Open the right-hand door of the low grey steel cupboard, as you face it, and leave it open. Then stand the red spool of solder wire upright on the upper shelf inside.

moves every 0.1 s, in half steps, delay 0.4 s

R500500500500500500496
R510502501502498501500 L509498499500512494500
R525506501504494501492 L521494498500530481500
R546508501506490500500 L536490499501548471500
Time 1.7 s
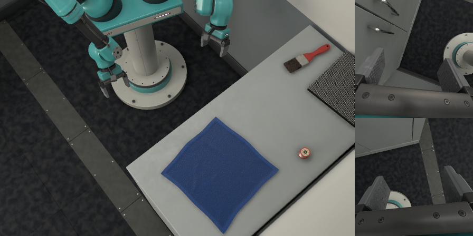C567 R416871442521582447418485445094 L524851478485590458426517565094

R564512503511484499494 L545486497502562465500
R579514503513480498500 L551484497504570461500
R585516503512480493495 L554484496506570460497
R589514502511480491500 L555484498508572461500
R591514503510478488494 L553484497510572461500
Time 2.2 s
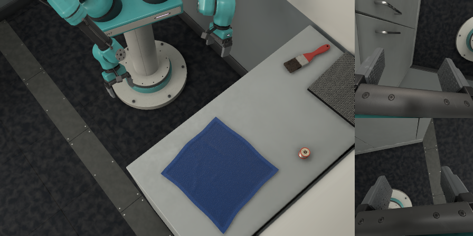C567 R424872442524584451421487440082 L529850477488592462449527582094

R591514503509478486500 L553484497512572462500
R591516503507480485494 L554484496515570465500
R589514502505480485500 L552484495517568465500
R585512503505482485500 L549486496518566468500
R570508503502486486495 L542488498516558474500
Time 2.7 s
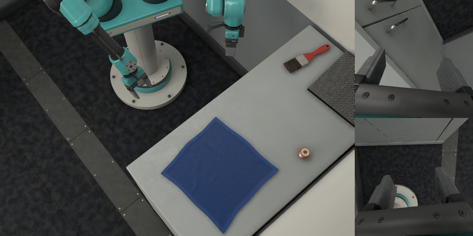C567 R447877443538586465434499425069 L544845476501596473522526594091

R552506499500490487500 L532490499512542481500
R537504497497494489500 L521492500510528486500
R530504497497496491500 L520494498510522488500
R530504499496496493500 L519494500509522490500
R529506501498494493500 L519494500509524490500
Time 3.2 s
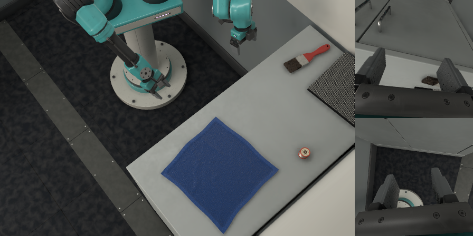C567 R469880444553581476447509416058 L557841476515597483575500566091

R541508502497494489494 L525492499513532485497
R565512499495492484500 L540488498522550477500
R581516496491490483495 L551484497531564474500
R589518496487490481500 L557482497537568474500
R588520493485492481496 L557480497540566472500
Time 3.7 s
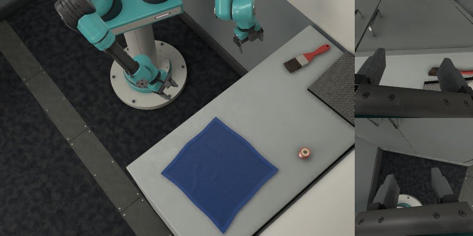C567 R478881444560577477452512413058 L562839475522597488588486546091

R584524492484496483500 L556482496541564475500
R576524490483498486500 L557480497545564476497
R564524488483500488500 L559480497549562477500
R549522490486500491500 L557480497553560478500
R534516492489502495500 L557480499555558479500
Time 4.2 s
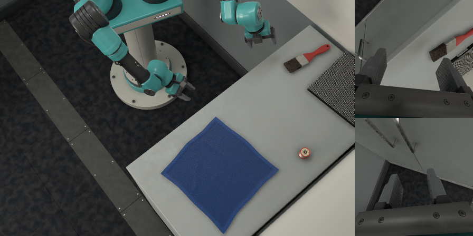C567 R500886442572564475460509409045 L576835474541591500590460482088

R521510494493502496500 L557480499556554482500
L553480497557548484500
L547482496552540487500
L539486497541532490500
L525490499527520494500
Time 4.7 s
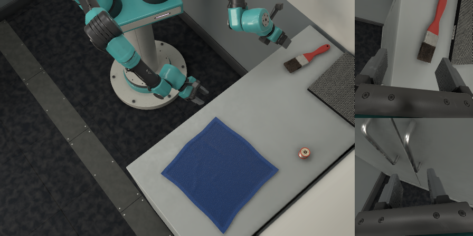C567 R513892440577555467460500408045 L592829474561578512554470421085

hold
L502498499502502499500
L500500500
hold
R509506499500500500496
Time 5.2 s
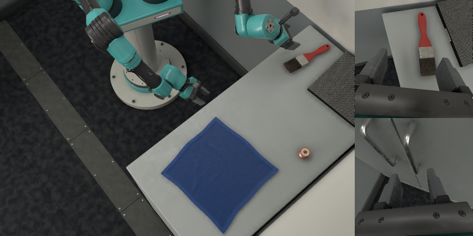C567 R514892439577554467460500408045 L602825473572566520527500404085

R526518491
R540532485500500500492
R548538479
R548538479
R539530483
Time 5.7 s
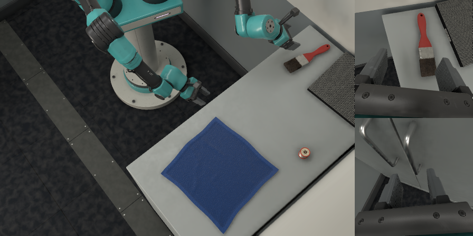C567 R515893439577554467460500408041 L602825473573566520526500404085

R526520489
hold
R502502501500500500497
R500500500500500500464
R500500500
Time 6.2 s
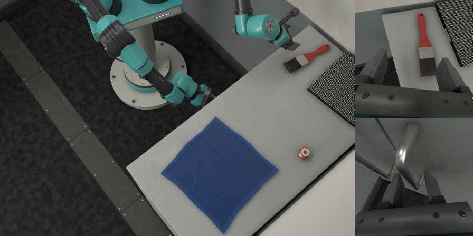C567 R527902434577554467460500408036 L602825473573566520526500404085

hold
hold
hold
hold
R498500499
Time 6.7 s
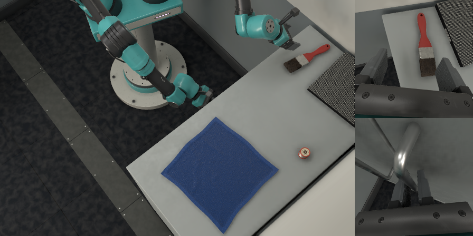C567 R527903434577554467460500408011 L602825473573566520526500404085

R486500512498496501500
R468500528498494501500
R445500550498492501500
R427500561498490501500
R414500563498486499500
R408500562498486499500
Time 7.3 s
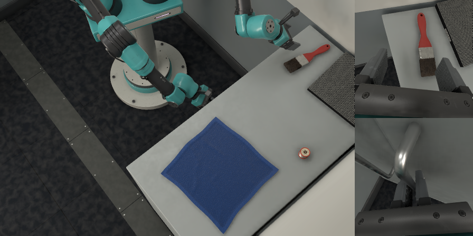C567 R526903436578554468462501408010 L602825473573566520526500404085

R406500555498488499500
R403502552498488501500
R396502546498486501500
R396502539498486499500
R391502534498486499500
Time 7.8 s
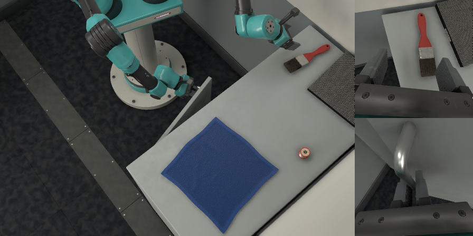C567 R505903452581554478473501404010 L602825473573566520526500404085

R391502527498488501500
R389502520499488502500
R389502514498486499500
R389502508498486499500
R389502501499488502500
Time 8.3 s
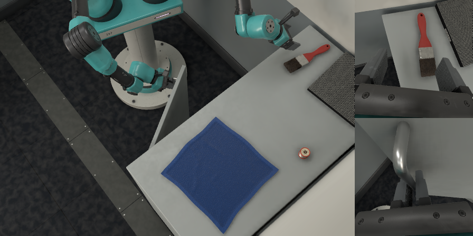C567 R477902464583554489486500401010 L602825473573566520526500404085

R389502495499488502500
R388502489500488500500
R388504482500488500500
R390504477499488502500
R392504471499488502500 L506506495501496498500
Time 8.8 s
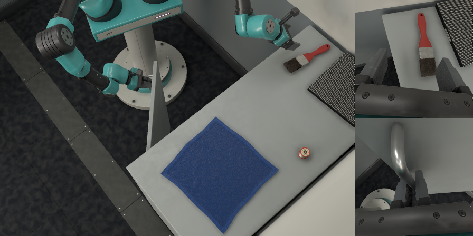C567 R447902467584555500499500400010 L602825473573566520526500404085

R395504466499488502500 L512516487501492496497
R398504458499486502500 L521528479501488496500
R399504454499486502500 L527536473502486494500
R403504447499488502500 L531542468504484493500
R406502444499488502500 L533542468504482493500
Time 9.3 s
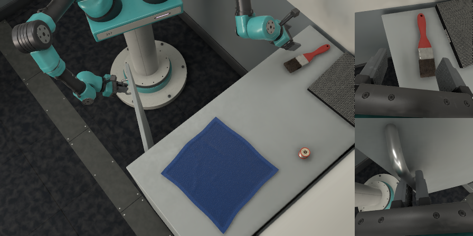C567 R418902461584554510512500401010 L603826472573565521528500404084

R415502443499488502500 L530538471502484492500
R428502449500490500500 L524532476502486492500
R444502458500494500500 L519524481502490494500
R461502471499496502500 L512516487501494496500
R477502487 L508508494501496498500
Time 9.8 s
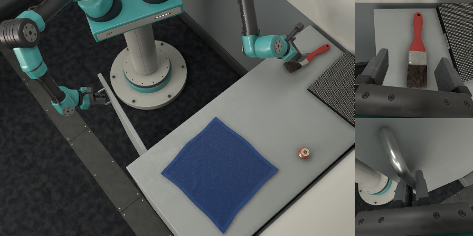C567 R392902447581554521525500403010 L610836465572560534542500409082

R490502497
hold
hold
R498502501500500500534 L501508502500500500496
R500500500 L505520504500500500493
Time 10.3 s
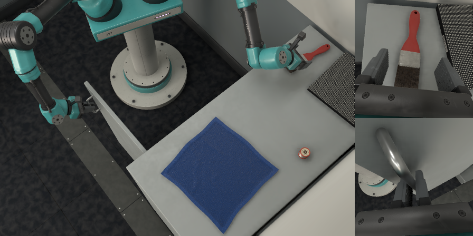C567 R382902438580554525530500405010 L614841461572557540548500413082

L507530504
R496496499500500500532 L508532507500500500497
R471486491 L508532507
R445474481500500500529 L508530507
R424464475 L505524504
R415458472500500500520 L503518503500500500496
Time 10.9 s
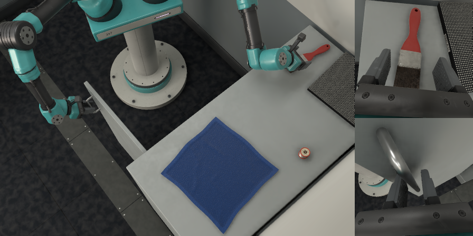C567 R382902438580554525530500405031 L615845461572557540548500413075

R424462477 L501514502
R443472482 L502514501
R467486490
hold
hold
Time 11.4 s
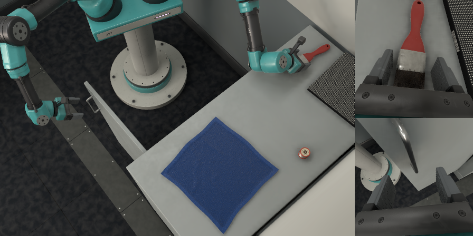C567 R366895433580554525530500405076 L617852463572557540548500413068

L500502500500500500460
L500502500500500500460
L500502500500500500460
L500502500499500502460
L500502500499500502490
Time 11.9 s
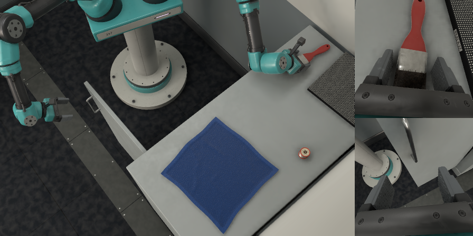C567 R358891430580554525530500405078 L617853463572557540548500413068

L500504500500500500490
L500502500500500500490
hold
hold
hold
hold
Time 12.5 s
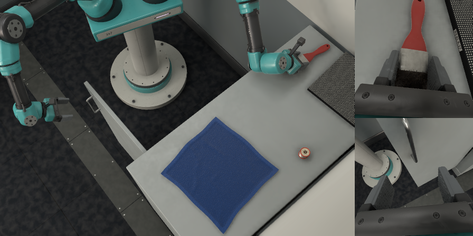C567 R358891430580554525530500405078 L617853463572557540549500413050

L497482497
L492458493498500501500
L481438481496504501500
L471436466494508500500
L458448445487514500500
L451468428482520503500
L446484418479524502500
L440492410476526503500
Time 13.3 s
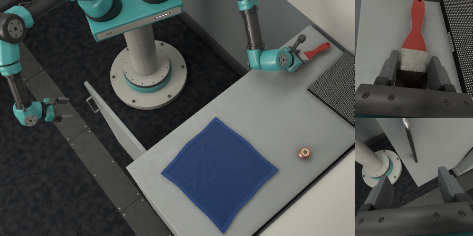C567 R358891430580554525530500405078 L615846461572558538548499412050

L440496408474526503500
L439496406474528503500
L439498406476528503500
L438496408476528503500
L440494408474526503500
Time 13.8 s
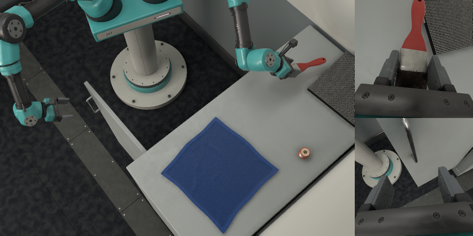C567 R358891430580554525530500405078 L601838442575564515531485406050

L438494408474528503500
L438496408474528503500
L436496407474528503500
L436494407474528503500
L438494408476528503500
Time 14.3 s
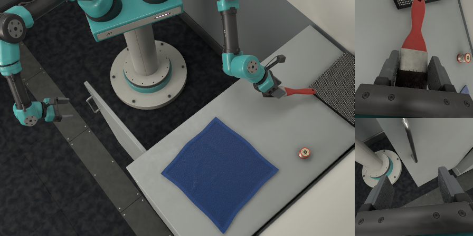C567 R358891430580554525530500405078 L584837417573566481508464407050

L444496410475526505500
L454500413475524505500
L478508420477522506500
L505516430479518506500
L530522444483514507500
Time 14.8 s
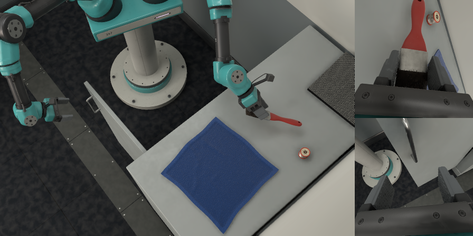C567 R358891430580554525530500405078 L567835393562559449487444418050

L545526457487510509500
L554526468489506509500
L552524474491504508500
L544520478494502506500
L532516483495500503500
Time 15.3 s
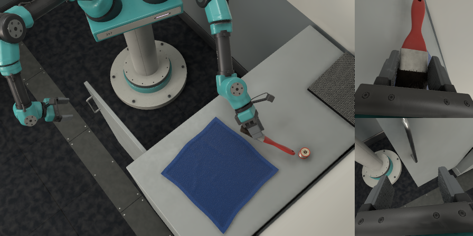C567 R358891430580554525530500405078 L563838373547551428477429434050

L519508491498500501500
hold
hold
hold
L506502502500496500500
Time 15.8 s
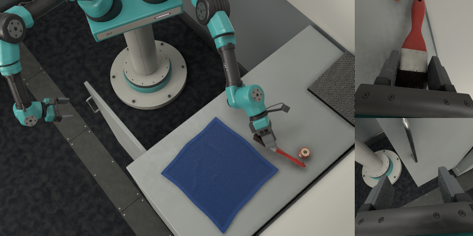C567 R358891430580554525530500405078 L574844366541549423480423440050

L511502504500494500500
L515504505500492500500
L515502505498492499500
L513502506498492499500
L508500507500492500500
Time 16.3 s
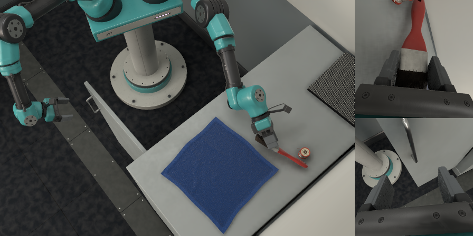C567 R358891430580554525530500405078 L576844366541549424481423440050

L505500506500492500500
L505500504500490500500
L507500504500488500500
L503500503500488500500
L505498506501488498500
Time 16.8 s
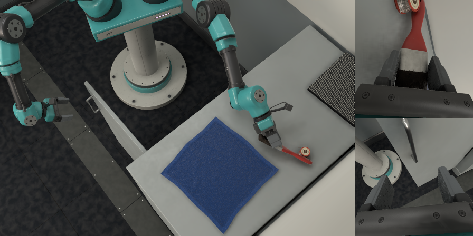C567 R358891430580554525530500405078 L579845367547549426485422439050

L506500508500486500500
L508500509500486500500
L507500511500484500500
L507500512500482500500
L507500512500482500500
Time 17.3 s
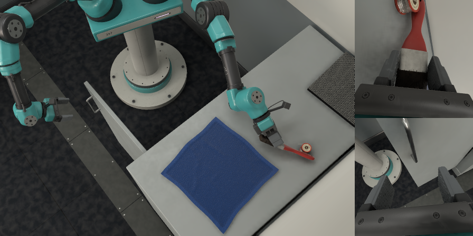C567 R358891430580554525530500405078 L581845369554549432491422438050

L506500514500484500500
L507500517500484500500
L507500517500482500500
L505500518502482501500
L505500518502484501500
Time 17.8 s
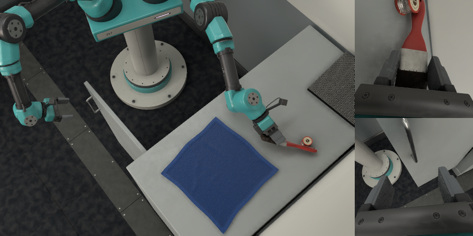C567 R358891430580554525530500405078 L582845372564549441501422437050

L506500521500484500500
L504500520501482498500
L504498520501482498500
L502500520500482500500
L504500522500482500500
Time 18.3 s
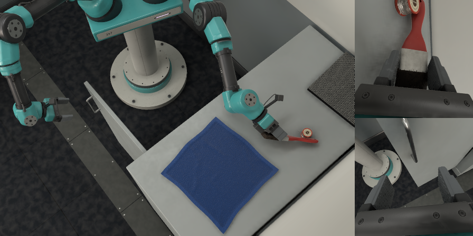C567 R358891431580554525530500405078 L584845376572549451511422438050

L502500521500482500500
L502500521500484500500
L500500521500484500500
L500500521502482501500
L498500520502482501500
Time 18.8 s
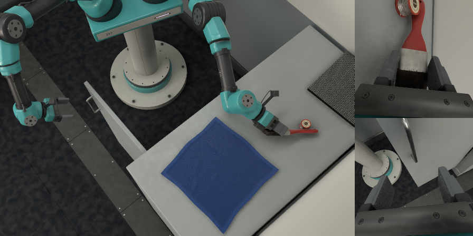C567 R358891430580554525530500405078 L585845382579549464520422441050

L498500520500484500500
L499500518500486500500
L497500516500490500500
L494500521500494500500
L492500527
